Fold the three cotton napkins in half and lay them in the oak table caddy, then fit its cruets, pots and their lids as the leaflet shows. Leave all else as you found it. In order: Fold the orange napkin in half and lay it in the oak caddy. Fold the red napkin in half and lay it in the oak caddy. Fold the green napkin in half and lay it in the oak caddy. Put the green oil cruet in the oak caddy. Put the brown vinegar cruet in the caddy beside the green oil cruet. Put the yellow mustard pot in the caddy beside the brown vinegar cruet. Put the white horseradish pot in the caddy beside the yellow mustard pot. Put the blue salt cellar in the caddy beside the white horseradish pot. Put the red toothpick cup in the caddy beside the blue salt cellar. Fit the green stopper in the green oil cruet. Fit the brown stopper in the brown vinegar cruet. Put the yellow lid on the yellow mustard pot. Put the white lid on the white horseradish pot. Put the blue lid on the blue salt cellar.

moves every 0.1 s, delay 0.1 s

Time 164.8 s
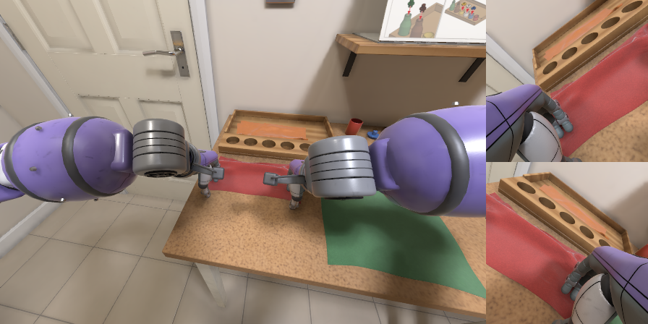C542 R533589314500600500517500599037t515521625i521573626m504572625r488573622e601525272 L482590323500600500483500401036t515479624i521428625m504428625r487427622e403547285 E508542

hold
Ri500499500m501500500 Li499500500
Rt500501500m500499500r500498500 Lt500499500i499503500m500501500r500502500
Rt500505499i500497499r500494500 Lt500498500i500501500m501502500
R500502498t500503500i500497500m500498500r500498500 L500502499t500497500i500503500m501503500r500503500
Rt500503500m500499500r500496500 Lt500496499i500504499m500502499r500507500
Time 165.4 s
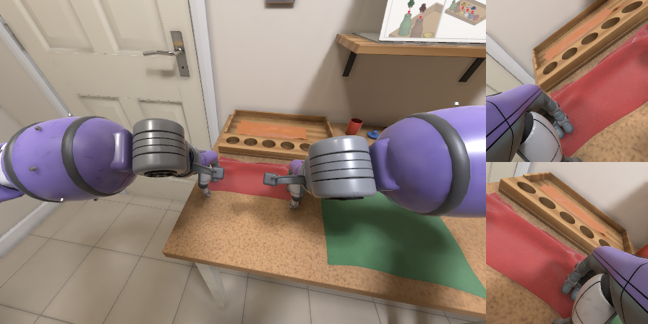C542 R533589314500600500517500599033t515523624i521572625m504572625r488570622e601525272 L482589323500600500483500401034t515478624i521429626m504429626r487428622e403547285 E508542

Rt500508498i500496499m500497499r500497500 Lt500492498i500507498m500503499r500507500
R500503498t500502500i500496500m500497500r500499500 Lt500499500i500503500m500501500r500502500
R500503498500500500500t500505499i500496499m500498500r500498500 L500501499t500496500i500504500m500502500r500503500
Rt500498501i500500501r500499500 Lt500502501i500500501r500499500
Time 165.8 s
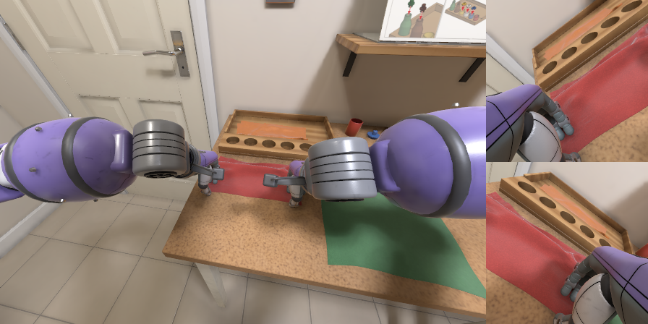C542 R533590314500600500517500599026t515528624i521569625m504569625r488567622e601525271 L482590323500600500483500401026t515473624i521433625m504432625r487434622e403547285 E508542

Rt500501500i500496500m500496500r500498500 L500501499500500500500t500499500i500502500r500502500
R500502498t500500501 Lt501491498i500507498m500504499r500504500
Rt500503500i500495500m500496500r500497500 Lt500496500i500504499m500504500r500502500
R500503498t500501500i500498500m500500501r500496500 Li500503500m500504501
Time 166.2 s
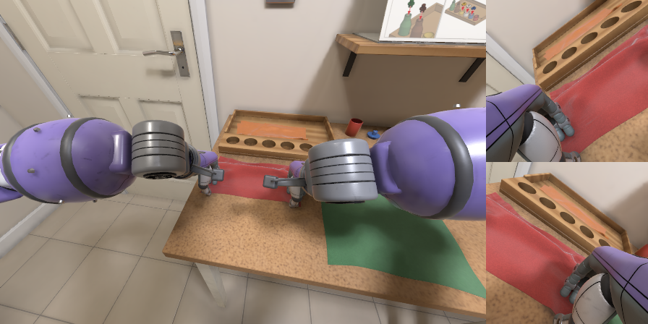C542 R533589313500600501517499599023t515529624i521567626m504566625r488565622e602525271 L482590322500600500483500401018t516469623i521437625m504434625r487437622e403547285 E508542

Rt501508498i500494499m500498500r500496500 L500501500t500497499i500502500m500501500r500502500
R500503498t500501500i500497500r500498500 L500501499t501483494i500510497m500504498r500504500
R500503498t500502501i500494500m500495500r500498500 Lt503472489i499517494m500508497
R500503497t499500501i500495500 Lt503476489m500508497r500503500
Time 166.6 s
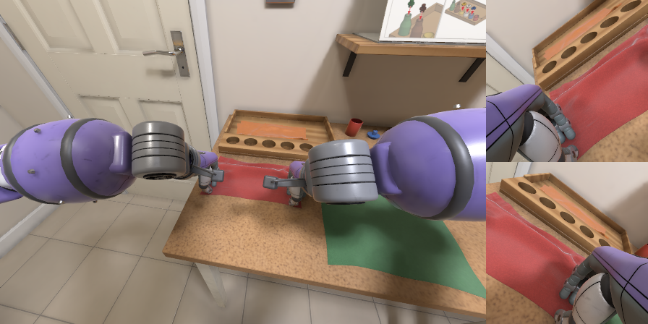C542 R533589313500600501517499599016t516533623i521564625m504564625r488561622e602525271 L482590322500600500483500401003t516459621i521444623m504438624r487440622e403547285 E508542

Rt499503500i500494499m500495500r500497500 L500500500501500499500t502488495i499509497m500505499r500502500
R500503498500500500500t500505498m500498499r500495500 L500500499t499512506i500498502m500498503r500501500
R500503498t502517494i500489496m500496498 Lt500511505i500498501m500496503r500502500
R500503498t503526489i499485494m500493497 Lt501498500i500504499m500500501r500503500
